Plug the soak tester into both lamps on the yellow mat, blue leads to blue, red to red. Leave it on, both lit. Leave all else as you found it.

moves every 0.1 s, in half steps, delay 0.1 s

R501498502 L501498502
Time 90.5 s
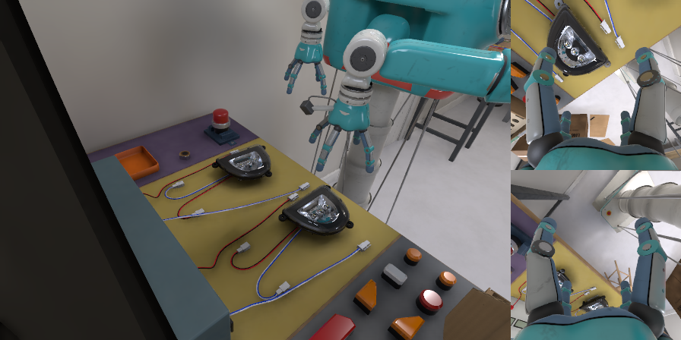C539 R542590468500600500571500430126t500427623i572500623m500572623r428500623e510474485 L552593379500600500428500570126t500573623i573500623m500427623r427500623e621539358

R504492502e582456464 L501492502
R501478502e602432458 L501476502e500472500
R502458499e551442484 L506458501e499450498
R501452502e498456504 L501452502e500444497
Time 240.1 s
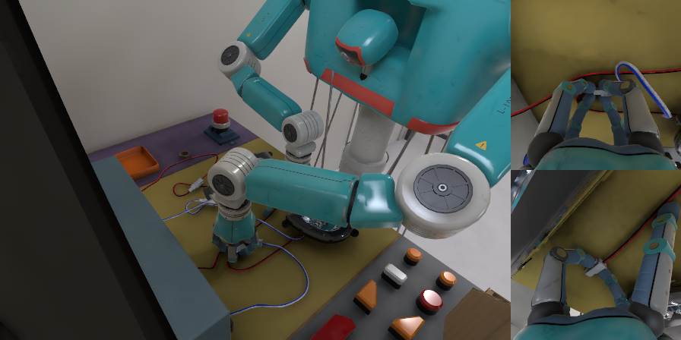C539 R530634384500600500431500572010t500488611i593500612m500512611r409500613e492570445 L496632340500600500506500600012t500515623i510500621m500490621r484500622e562563314

Ri495500504r506500505
R501500502t500507495m500489492
R500494500t500510492m500484488
R497488497t500511492m500483487
R497484497i494500504
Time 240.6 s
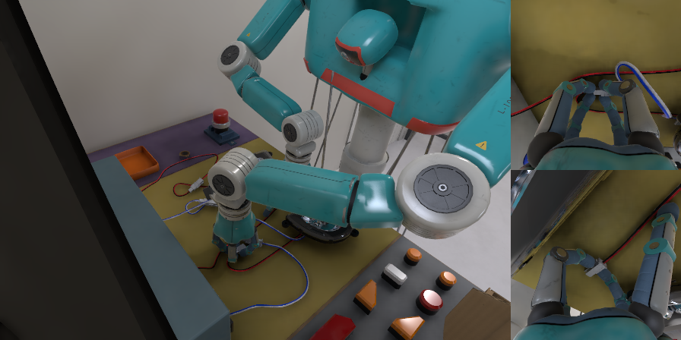C539 R530634384500600500431500572009t500489610i590500614m500512610r412500615e492570445 L496632340500600500506500600012t500515623i510500621m500490621r484500622e562563314

R496482498i495500503
hold
Ri495500503
Ri494500503
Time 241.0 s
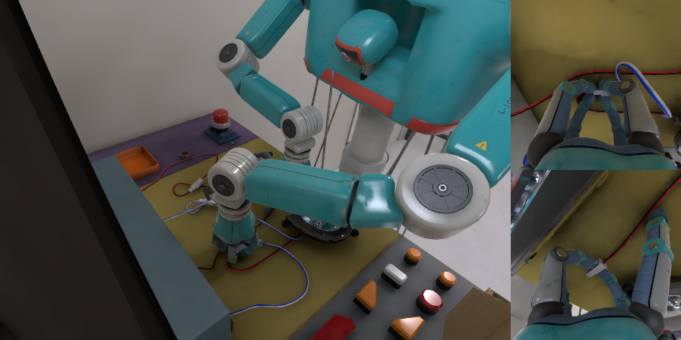C539 R529631384500600500431500572009t500490609i585500617m500512611r416500618e491569445 L496632340500600500506500600012t500515623i510500621m500490621r484500622e562563314

hold
Ri495500503r499500499
Ri495500502 Le506514508
Le510524515
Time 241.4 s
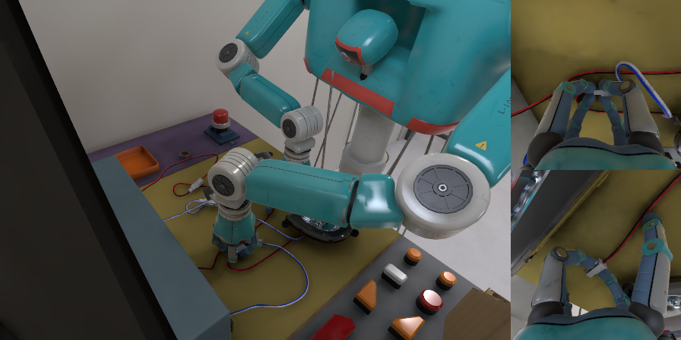C539 R529631384500600500431500572009t500490609i580500620m500512611r417500619e491569445 L496632340500600499506501600012t500515623i510500621m500490621r484500622e563564314

Le511524517
hold
hold
hold
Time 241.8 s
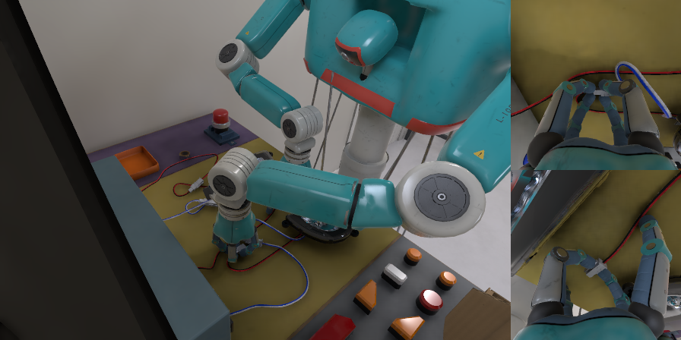C539 R529631384500600500431500572009t500490609i576500621m500512611r419500620e491569445 L497632340500600500506500600012t500515623i510500621m500490621r484500622e564567316

R499474498 L503480503502500499500
R497448497 L504462505505496496500
R494430492497498500500 L502450506515484490500e496494498
R491426489493496498500 L502452509527472483500
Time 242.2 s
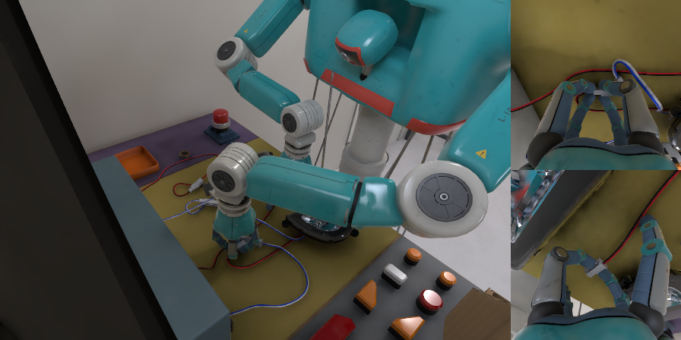C539 R528624383500600500430500572009t500490609i576500621m500512611r419500620e489565444 L497627341502600503503497600012t500515623i510500621m500490621r484500622e564566315

R487428487486492496500 L502458512534466478500
R484436487478488495500e472482526 L502464512534466478500
R484440487472486494500 L504468512532466479500
R484444487472484494500 L507472512533466481500
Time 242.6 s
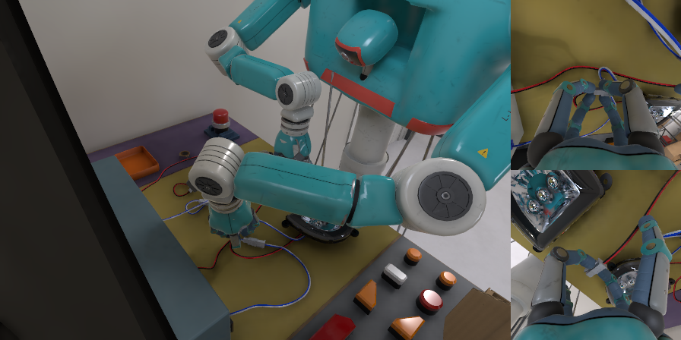C539 R525610380503599487426511566009t500490609i576500621m500512611r419500620e482561448 L497619343513595528477475594012t500515623i510500621m500490620r484500622e562565317

R482450484471482493500 L509476511535466482500
R479454481472482491500 L510480510536466481500
R478456482472480491500 L513482510537466483500
R476458481472478491500 L514482511537468485500
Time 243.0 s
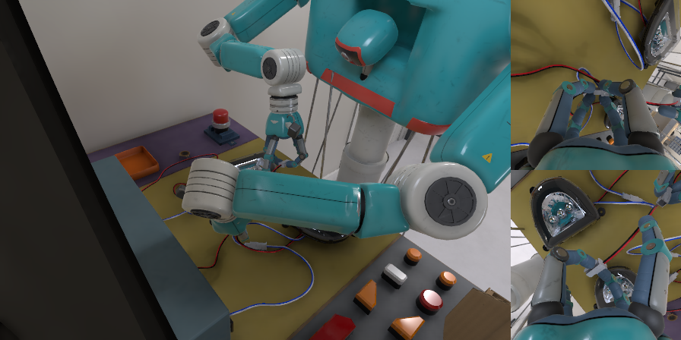C539 R521599376512594468419528551009t500490609i576500621m500512611r419500620e477557456 L499614346515582556450458575012t500515623i510500621m500490620r484500622e564567316

R476462481471476490500 L519482510537468485500
R475464476471476490500 L522482511538466487500
R473470476473476489500 L524480511538466487500
R473472476471474487500 L527480511538466490500i494500497m500506497r511500495e557546513
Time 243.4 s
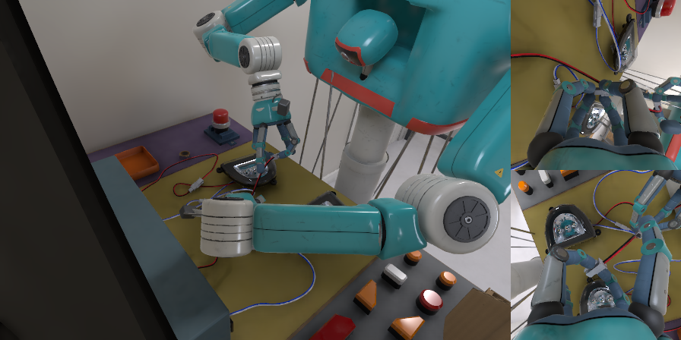C539 R516591371526584452414543529009t500490609i576500621m500512611r419500620e474555463 L502610349505561579429446546012t500515623i510500621m500490620r484500622e573574316

R471476474471476487500 L527480511535466489500i495500498m500505498r510500496e562548519
R470478473470476486500e506514513 L530478514535464489500i494500497r511500495
R470482473470478486500 L529476513534460491500t500491496i493500496m500507497r512500494
R472484471467480485500 L530476514531458490500t500492496i494500497m500506497r511500495
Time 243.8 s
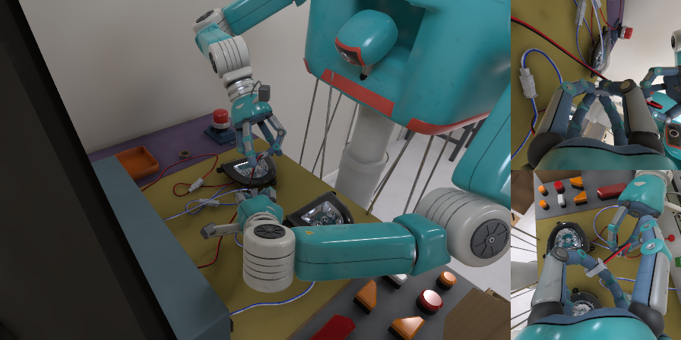C539 R510586364544568442417556503009t500490609i576500621m500512611r419500620e475557467 L508605352486539591417445511012t500515623i510500621m500490620r484500623e588585321

R474486472467482485500 L528476516529458492500t500491496i493500496m500507496r513500494
R479486474469484487500 L525476515528458493500t500490495i492500495m500508495r514500493
R484488474470488488500 L518480516523462494500i491500495m500509495r515500493
R490490478474490490500 L513482516519468495500
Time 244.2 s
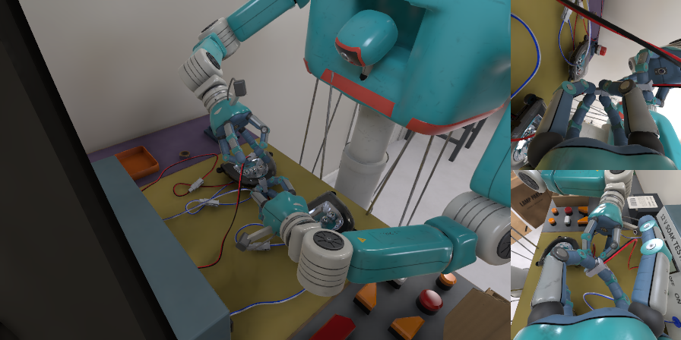C539 R504583358558548435425562479009t500490609i576500621m500512611r419500620e479563465 L512600355459521589417452473011t500515623i510500620m500491620r484500623e605592331

R495492484482494494500 L509488514513476497500t500491496i494500497m500506497r512500494
R498492488487496497500 L503492510509482498500t500493497i496500498m500504498r510500495
R501494494493498498500 Le509506524
L501496502503498500500i495500498
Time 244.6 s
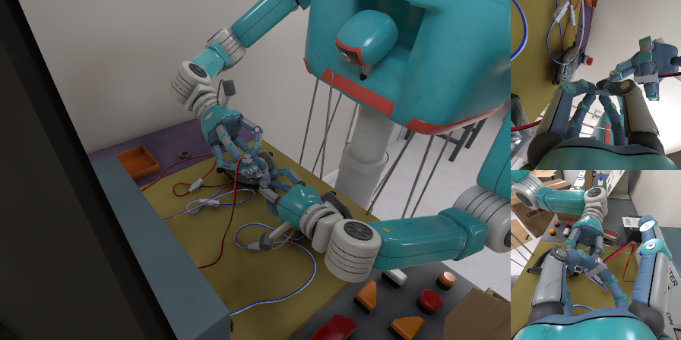C539 R503581354563537432429562468009t500490609i576500621m500512611r419500620e482566462 L513598357445515582422457455012t500515623i510500620m500490620r485500623e611595338

hold
L501498502
R503498500
hold
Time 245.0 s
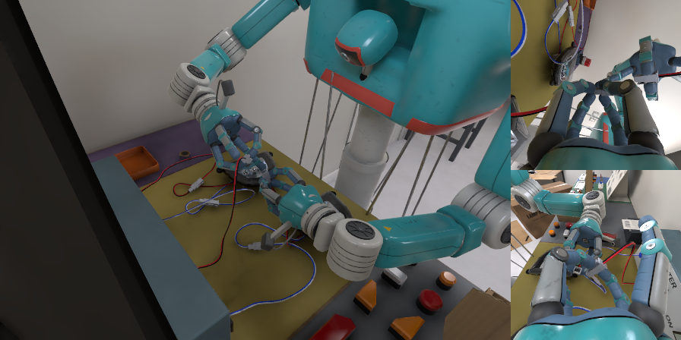C539 R503581354563536432429563467009t500490609i576500621m500512611r419500620e482566462 L513598357445514582422457455012t500515623i510500621m500490620r484500623e610595338

R504502502493500501500 L501498502504496499500
R508508501486502499500 L501500502512490498500
R514514501476504496500 L503502503519484498500
R517518502469506497500 L504504505525480495500
